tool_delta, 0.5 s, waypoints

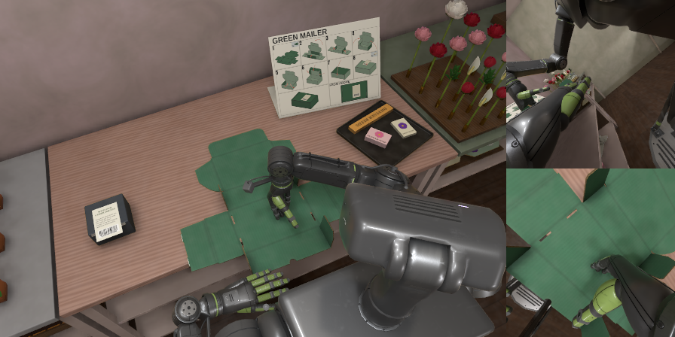R 45 933 506, 35 74 -58, -37 67 64, 96, tips 15 -12 123, 21 105 125, 4 105 124, -13 109 121, -28 105 102. L -37 1021 295, 49 85 22, -81 53 -25, 28, tips 55 -104 75, 26 -141 100, 5 -153 102, -17 -145 97, -39 -121 88. Base. Camera 1806, -5 80 60, 100 6 0

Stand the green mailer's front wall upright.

R499506513506500500500t500500500i500509496m502528491r501498501l500500501 L454472483505499503501t500500499i501498497m499499500r500501501l499498496 B500500500
